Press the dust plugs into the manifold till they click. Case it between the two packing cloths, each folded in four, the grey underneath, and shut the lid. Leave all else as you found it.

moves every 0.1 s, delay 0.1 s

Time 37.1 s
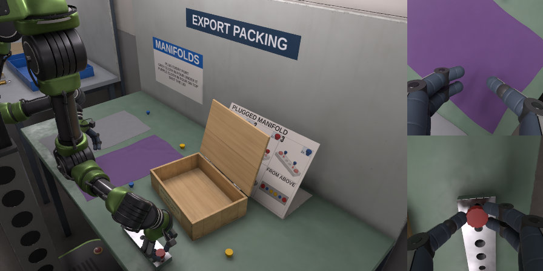C533 R470709406500600500425500433021t500481645i512519646m488520646e398660457 L388694520537593495469507405030t500524646i512478646m488477647e291648514

R500505500
R500504500
R500503500
hold
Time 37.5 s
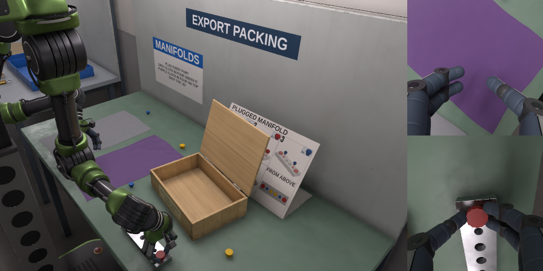C533 R470711406500600500425500433021t500481645i512519646m488520646e398659457 L388694520537593495469507405030t500524646i512478646m488477647e291648514

hold
hold
Rt500508498i500494499m500492498
Rt500503499i500498499m500497499
Rt500499500i500501500m500501500
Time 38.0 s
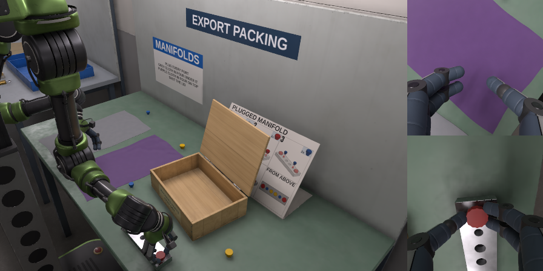C533 R470711406500600500425500433022t500481645i512519646m488520646e398659457 L388694520537593495469507405030t500524646i512478646m488477647e291648514

Rt500498500i500502500m500502500
hold
hold
R500499500
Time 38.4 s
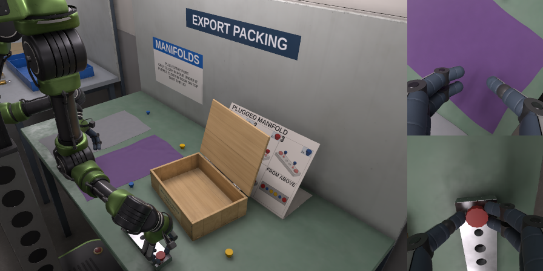C533 R470711406500600500425500433026t500479645i512521646m488523646e398659457 L388694520537593495469507405030t500524646i512478646m488477647e291648514

R500495500
R499491500
R498488499
R496488497
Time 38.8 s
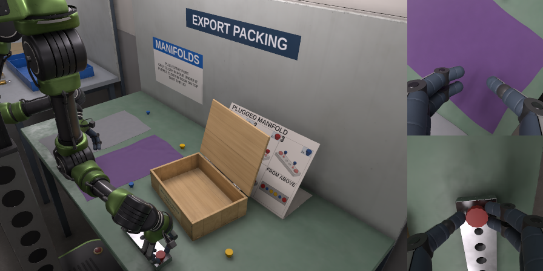C533 R470710406500600500425500433026t500479645i512521646m488523646e398660457 L388694520537593495469507405030t500524646i512478646m488477647e291648514

R491491493
R486496489
R486502488
R489507491
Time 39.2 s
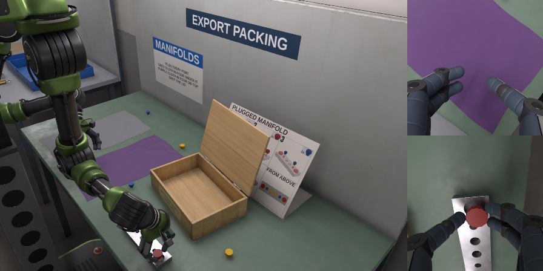C533 R468707404500600500425500433026t500479645i512521646m488523646e399660457 L388694520537593495469507405030t500524646i512478646m488477647e291648514

R493510494
R495512496
R496513497
R496512497
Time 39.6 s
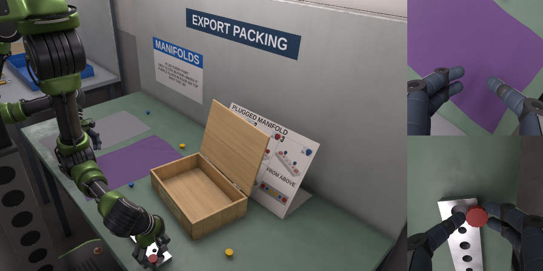C533 R465710402500600500425500433026t500479645i512521646m488523646e399659458 L388694520537593495469507405030t500524646i512478646m488477647e291648514

R496510497
R497507498t500499500m500499500
R498505498t500499500
R499504499
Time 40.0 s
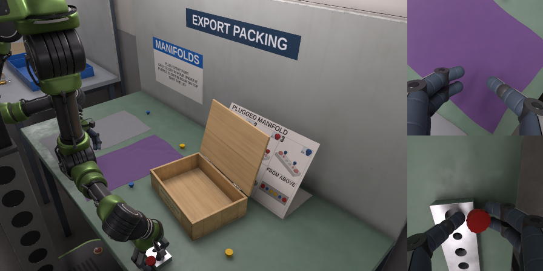C533 R464713401500600500425500433027t500478645i512521646m488522646e399659458 L387694520537593495469507405030t500524646i512478646m488477647e291648514

R501499501
R502493502
R504487503
R503485504
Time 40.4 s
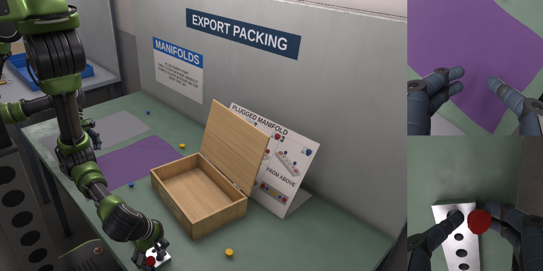C533 R464712401500600500425500433028t500477645i512521646m488522646e399659458 L388694520536593495469507405030t500524646i512478646m488477647e291648514

R502489503t500499500i500501500m500501500
hold
hold
R500499500
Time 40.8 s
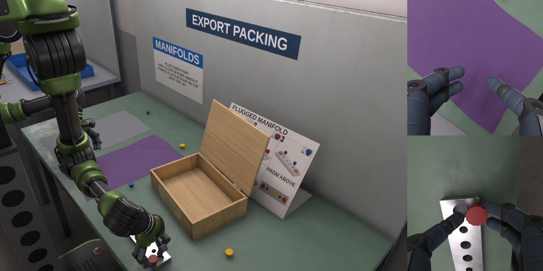C533 R465709402500600500425500433029t500476645i512522646m488523646e399659458 L387694520537593495469507405030t500524646i512478646m488477647e291648514

hold
hold
R499504499
R498509498
R496513496
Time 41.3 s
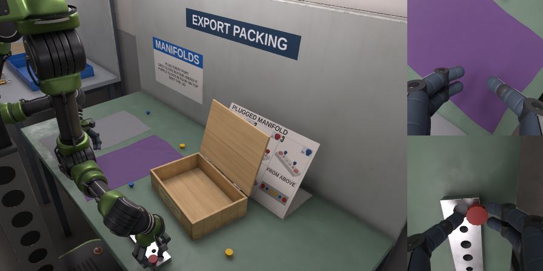C533 R465710402500600500425500433029t500476645i512522646m488523646e399659458 L387694520537593495469507405030t500524646i512478646m488477647e291648514

R495514495i500501500
R495512496
R497509497
R498505498
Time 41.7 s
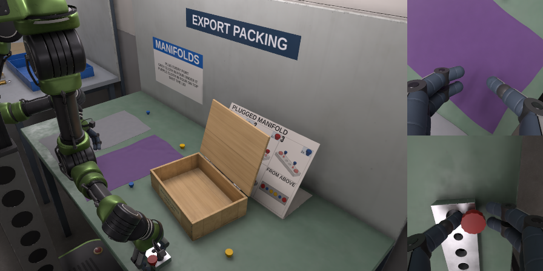C533 R464713401500600500425500433030t500476645i512523646m488523646e399659458 L388694520537593495469507405030t500524646i512478646m488477647e291648514

R499502499
R501496501
R504489504t500500501
R505484505
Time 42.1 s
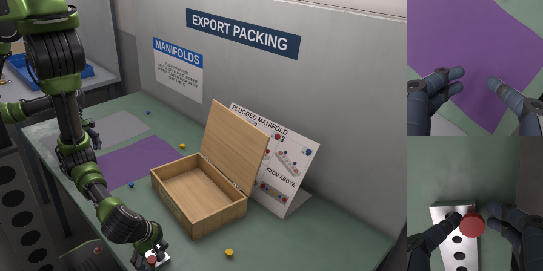C533 R463714400500600500425500434030t500476645i512523646m488523646e400659458 L387694520537593495469507405030t500524646i512478646m488477647e291648514

R505482505
R503487503
hold
hold
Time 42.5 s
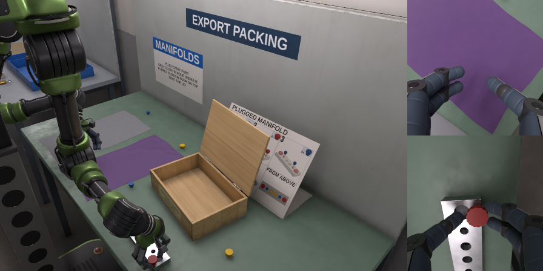C533 R465709402500600500425500434030t500476646i512523646m488523646e399659458 L388694520536593495469507405030t500524646i512478646m488477647e291648514

hold
hold
hold
R499501500t500498499i500502500m500503500
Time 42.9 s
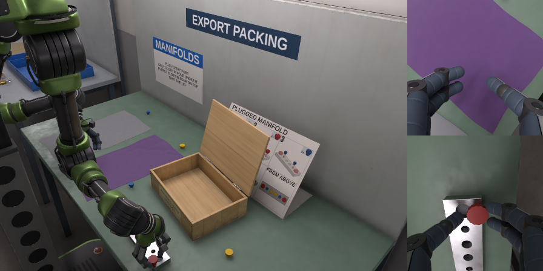C533 R465709402500600500425500433030t500476646i512523646m488523646e399660458 L388694520537593495469507405030t500524646i512478646m488477647e291648514

R498502499t500497499i500503500
hold
R499501499
hold
R500500500
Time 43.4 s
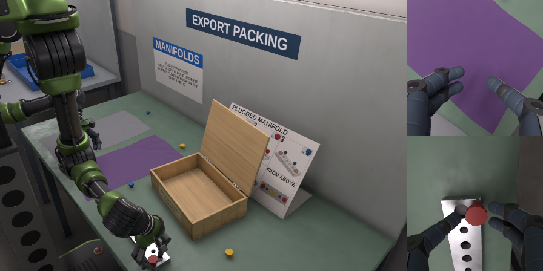C533 R465709402500600500425500433036t500473645i512526646m488526646e399660458 L388694520537593495469507405030t500524646i512478646m488477647e291648514

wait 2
R500501500t500504500i500496500m500496500
hold
Rt500504500m500496500
Rt500504500i500496500m500496500
Rt500504500i500496500m500496500
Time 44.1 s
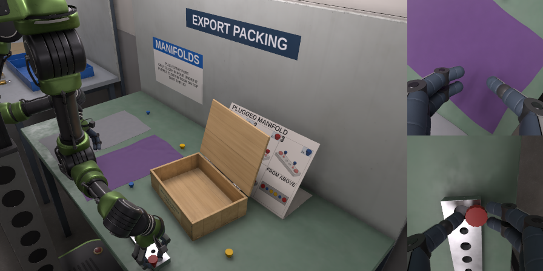C533 R465710402500600500425500433029t500476645i512523646m488522646e399660458 L388694520537593495469507405030t500524646i512478646m488477647e291648514

Rt500504500i500496500m500496500
R499498500t500499500i500496500m500499500
R500495501t500502500i500499500m500499500
R501493502t500507498i500496499m500495499
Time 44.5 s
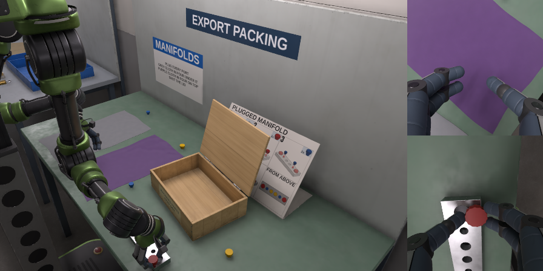C533 R465709402500600500425500433025t500478645i512519647m488520647e399660458 L388694520537593495469507405030t500524646i512478646m488477647e291648514

R504491504t500513495i500493497m500491497
R507493507t500513495i500491497m500490497
R509495509i500490497m500489497
R509498508
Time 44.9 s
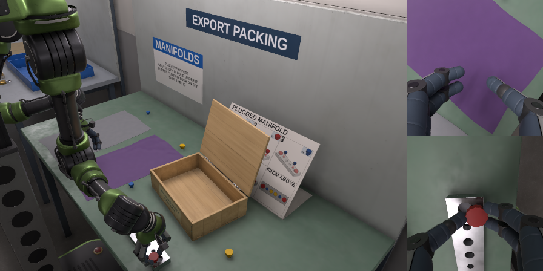C533 R467707403500600500425500433021t500481644i512519646m488519647e399660457 L388694520537593495469507405030t500524646i512478646m488477647e291648514

R507499507
R504500504
R502500502
hold
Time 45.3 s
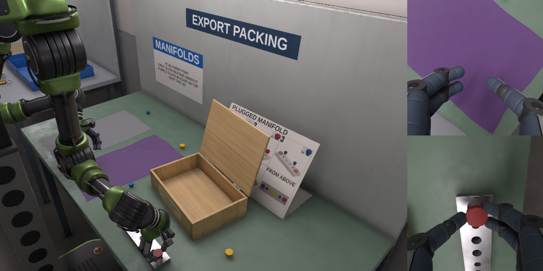C533 R469707405500600500425500433021t500481644i512519646m488519647e398660457 L388694520537593495469507405030t500524646i512478646m488477647e291648514

hold
R500502500
R500505500
R500507500
R500507501
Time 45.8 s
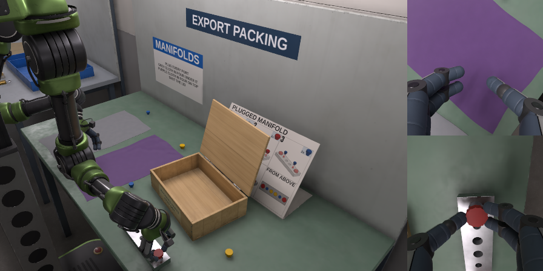C533 R469708405500600500425500434021t500481644i512519646m488519647e398660457 L388694520537593495469507405030t500524646i512478646m488477647e291648514

R499506501
R499506500
R500505500
R500504500
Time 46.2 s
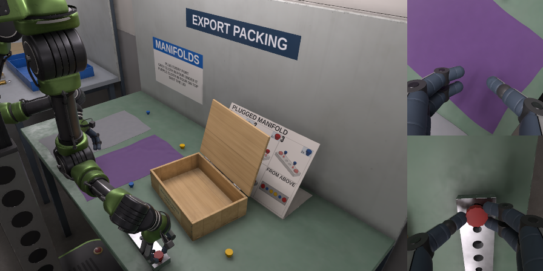C533 R469710405500600500425500433021t500481644i512519646m488519647e398659457 L388694520537593495469507405030t500524646i512478646m488477647e291648514

R500503500
hold
hold
hold
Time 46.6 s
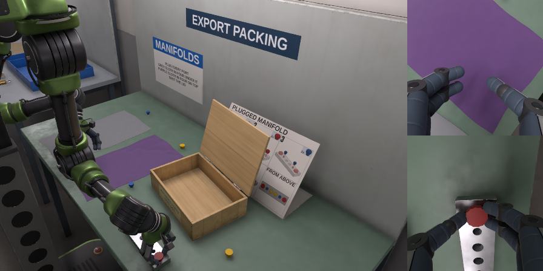C533 R469711405500600500425500433021t500481644i512519646m488519647e398659457 L387694520537593495469507405030t500524646i512478646m488477647e291648514

hold
Rt500505498i500495498m500494498
Rt500501500i500499500m500499500
Rt500499500i500502500m500502500
Rt500498500i500503500m500503500
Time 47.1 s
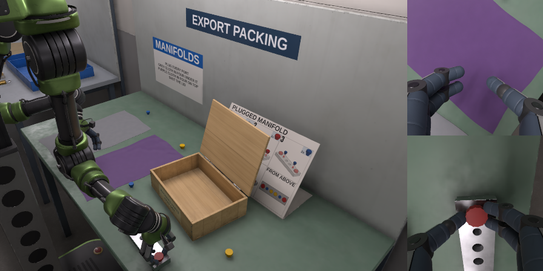C533 R469711405500600500425500433023t500480645i512520647m488520647e398659457 L387694520537593495469507405030t500524646i512478646m488477647e291648514

Rt500496500i500504500m500504500
Rt500495500i500505500m500506500
Rm500504500
Rt500497501
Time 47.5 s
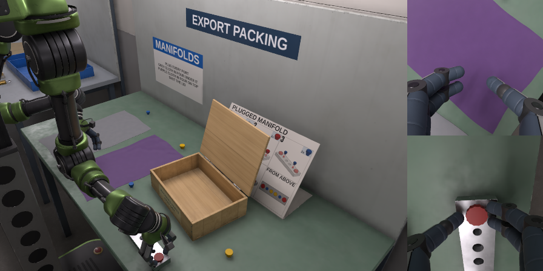C533 R469711405500600500425500433032t500476645i512524647m488525647e398659457 L388694520537593495469507405030t500524646i512478646m488477647e291648514

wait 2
R500497500t500499500
R500493500
R499489499
R498486498
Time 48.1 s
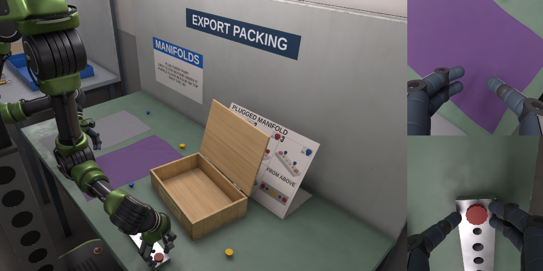C533 R469710405500600500425500433036t500473645i512526647m488526647e398659457 L388694520537593495469507405030t500524646i512478646m488477647e291648514

R493488494
R487492489
R485499486
R487506488
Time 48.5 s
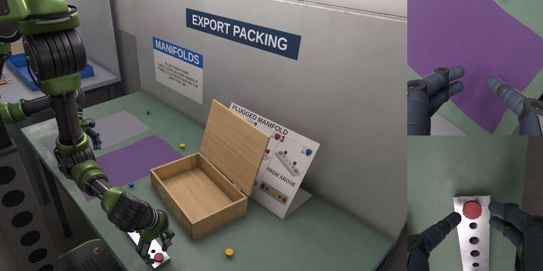C533 R467707404500600500425500433036t500473645i512526647m488526647e399659457 L388694520537593495469507405030t500524646i512478646m488477647e291648514

R491511492
R494513496
R495513497
R495514497
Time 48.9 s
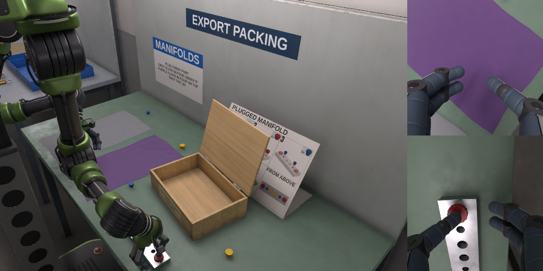C533 R464709401500600500425500433036t500473645i512526647m488526647e400660458 L387694520537593495469507405030t500524646i512478646m488477647e291648514

R495516497 L500500500
R496518497t500502501
R496517497
Rt500505502
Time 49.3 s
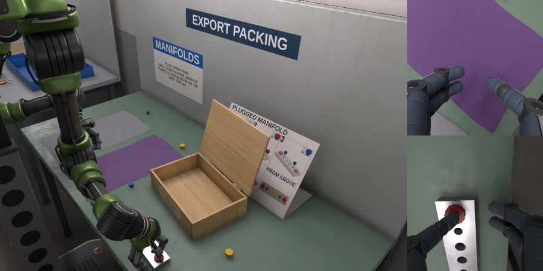C533 R463710400503600501426503433039t500470644i512526647m488526647e400659458 L387694520537593495469507405030t500524646i512478646m488477647e291648514

R498514499
R500509501498501504500t500507502
R501504503t500508502
R502500503t500508501
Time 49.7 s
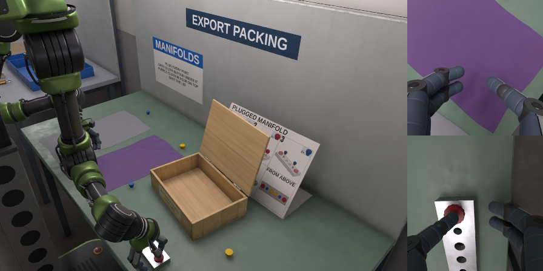C533 R463710400504600502426504433040t500469645i512526647m488526647e401660458 L387694520537593495469507405030t500524646i512478646m488477647e291648514

R502498503
Rt500506500
R500499501t500505499
hold
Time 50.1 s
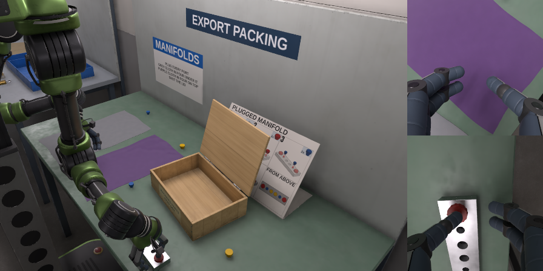C533 R464709400501600501425501434033t500476647i512526647m488526647e400660458 L388694520536593495469507405030t500524646i512478646m488477647e291648514

Rt500501499
Rt500497500
Rt500495500
R500499500t500501500i500497500m500496500
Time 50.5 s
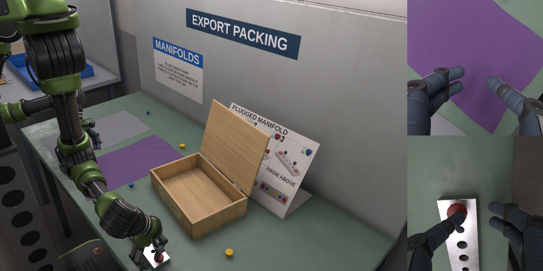C533 R464709401500600500425500434033t500476646i512526647m488526647e399660458 L387694520537593495469507405030t500524646i512478646m488477647e291648514

R501491505499499499500t500504499i500498500m500497499
R503480511498498498500t500509498i500496499m500495499
R507471525499495498500t500501500i500499500m500499500
R512467538500493499500t500503499i500496499m500496499
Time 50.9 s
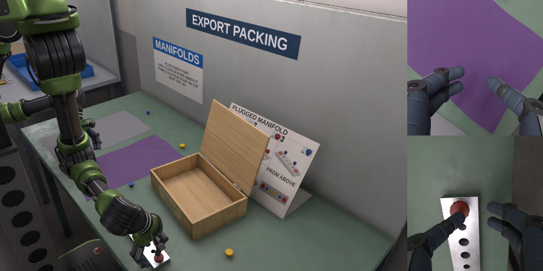C533 R464705403501600499426500433025t500481645i512523646m488522646e398659459 L388694520536593495469507405030t500524646i512478646m488477647e291648514

R515466549502491501500t500497501i500498500m500499500
R517466554504490502500
R517467557505489503500
R516468559505489503500
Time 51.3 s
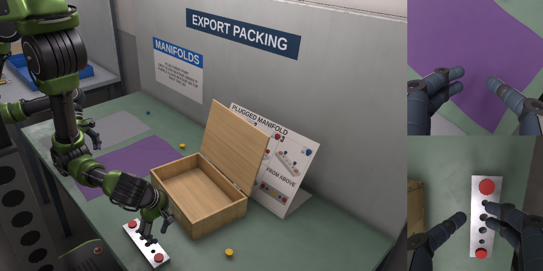C533 R469695416501600500432501427025t500479645i512521646m488521646e394659459 L387694520537593495469507405030t500524646i512478646m488477647e291648514

R513470560504489503500
R509472562503488504500
R503476564502487504500
R497479566500487505500
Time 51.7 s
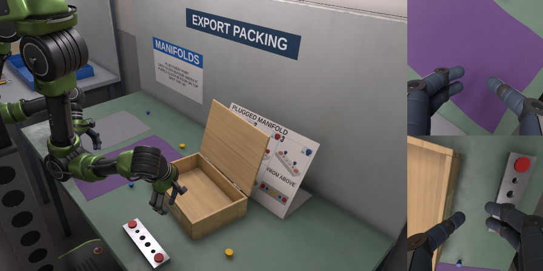C533 R474685436497600504442501419026t500478646i512521646m488521646e392659453 L388694520536593495469507405030t500524646i512478646m488477647e291648514

R490484566499486505500
R484489566497486506500
R477495565496485506500
R470500563496484505500
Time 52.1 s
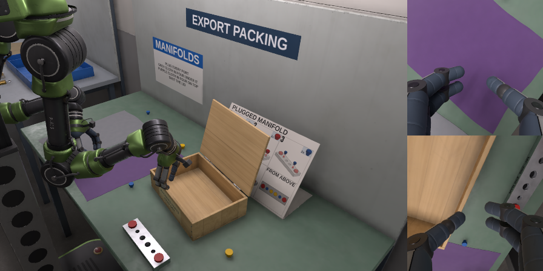C533 R472679458490600501456496410026t500478646i512521646m488521646e392659446 L388694520536593495469507405030t500524646i512478646m488477647e291648514

R463506558497482504500
R458511553499481502500
R453517545501479500500
R449522537504479498500
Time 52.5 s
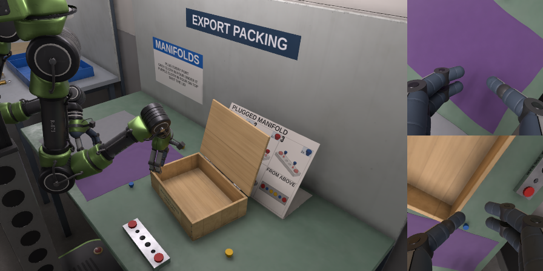C533 R461680477486599493474490404026t500478646i512521646m488521646e390659439 L388694520536593495469507405030t500524646i512478646m488477647e291648514

R447527528505478496500
R447529520506478494500
R450530515506479493500
R454530512506481493500
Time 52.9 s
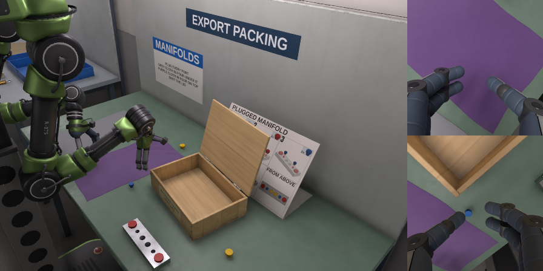C533 R445688489492599494499494400026t500478646i512521646m488521646e382655426 L387694520537593495469507405030t500524646i512478646m488477647e291648514

R463530509505485495500
R473530507504489496500
R484523504
R492514502501497499500
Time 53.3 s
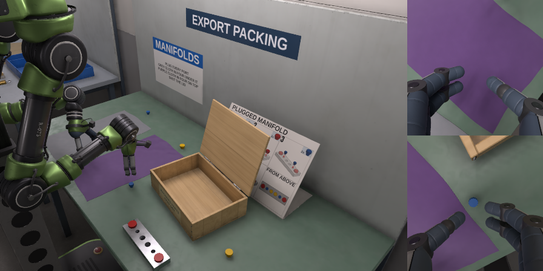C533 R432698493499600499517499401026t500478646i512521646m488521646e379649411 L387694520537593495469507405030t500524646i512478646m488477647e291648514

hold
hold
hold
hold
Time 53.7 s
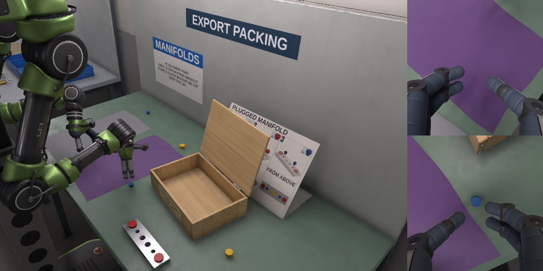C533 R430701493500600499520499402026t500478646i512521646m488521646e380648408 L387694520537593495469507405030t500524646i512478646m488477647e291648514

R500511500
R501521500
R501528501
R501528501
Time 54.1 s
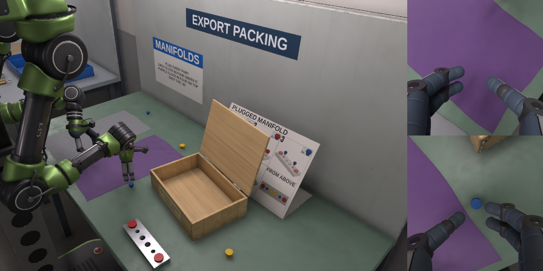C533 R430705493500600499520499402026t500478646i512521646m488521646e380648409 L387694520537593495469507405030t500524646i512478646m488477647e291648514

R501525500
R500521500
R500513500
R500506500501500500500
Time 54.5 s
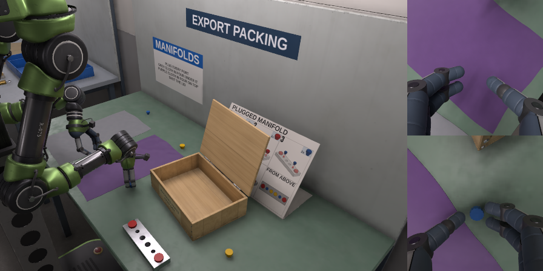C533 R430713493500600499520499402026t500478646i512521646m488521646e380649409 L387694520537593495469507405030t500524646i512478646m488477647e291648514

R500502500
hold
hold
R500501500t500504500i500497500m500497500
Rt500505500i500496500m500496500
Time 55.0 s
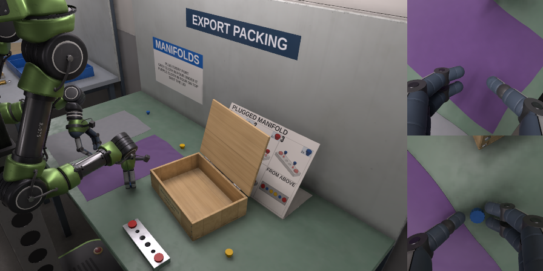C533 R430715493500600500520500402025t500479646i512521646m488521646e380649409 L387694520537593495469507405030t500524646i512478646m488477647e291648514

Rt500505500m500496500
Rt500505500i500496500m500496500
R501500500t500505500i500496500m500496500
R501498500t500505500i500496500m500496500
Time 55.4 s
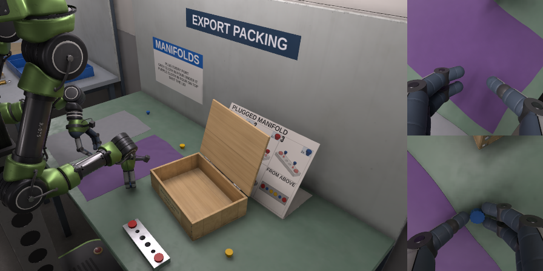C533 R430715493500600500520500402015t500484646i512517646m488517646e380649409 L387694520537593495469507405030t500524646i512478646m488477647e291648514

R501488500t500501500i500496500m500496500
R502475500499500501500t500504498i500499499m500498499
R509462498495503501500t500508496i500495498m500495498
R518452496492506501500t500513494i500492497m500492497
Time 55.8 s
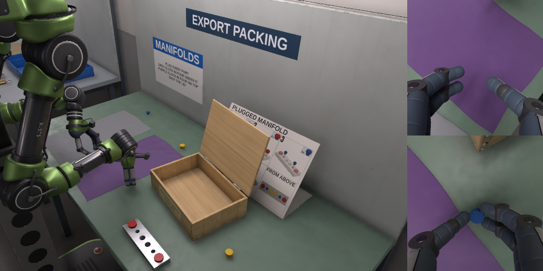C533 R431710493500600500520500402013t500486646i512515646m488515647e380649409 L387694520537593495469507405030t500524646i512478646m488477647e291648514

R529449493487510501500t500513494m500490496
R537449490485513500500t500511496i500491497
R543453485484516500500
R546459479486519501500
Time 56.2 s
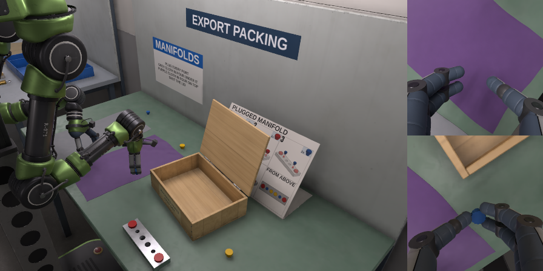C533 R442692490498599485506485401010t500488645i512514646m488515646e386655422 L387694520537593495469507405030t500524646i512478646m488477647e291648514

R547468471490521502500
R545477464494522503500
R542487459498523504500
R539494456501523505500
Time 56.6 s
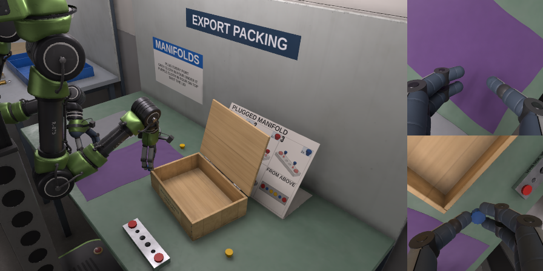C533 R456683479489597478483477404010t500488645i512514646m488515646e391658435 L388694520537593495469507405030t500524646i512478646m488477647e291648514

R536500453503523505500
R533505450504522505500
R529509445504522504500
R525513441504521503500
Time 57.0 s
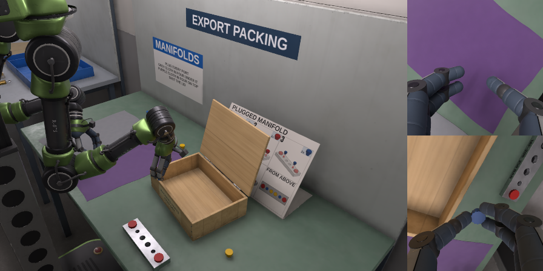C533 R466683465480597485463479410010t500488645i512514646m488515646e393659441 L387694520537593495469507405030t500524646i512478646m488477647e291648514

R517516437503520500500
R509519434503518497500
R499522434502515493500
R492524435501513490500
